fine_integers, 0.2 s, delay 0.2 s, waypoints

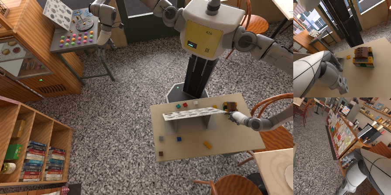R 503 -438 555, 0 0 -100, 100 0 0, 104, tips 9 -10 133, 25 112 135, 6 113 135, -11 113 131. L 283 437 125, -1 -1 -100, 34 94 -1, 9, tips 17 -32 122, 18 -69 124, 7 -47 80, -11 -43 72. Base. Camera 886 225 1268, -32 -34 -88, -58 81 -11
50252,-43815,55514,-22191,-22234,-46,10370,876,-998,13307,2487,11226,13491,649,11269,13534,-1136,11309,13134,28332,43712,12491,-5395,-30871,110,934,1665,-3230,12238,1843,-6903,12352,707,-4666,7978,-1060,-4318,7154,0,0,0

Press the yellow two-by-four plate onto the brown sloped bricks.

50250,-43821,55503,-22207,-22218,25,10370,877,-993,13308,2491,11222,13493,654,11266,13535,-1140,11305,13136,36084,44846,12289,1374,-31404,76,932,1696,-3269,12239,1840,-6801,12341,706,-4673,7970,-1059,-4318,7164,-53,-19,0
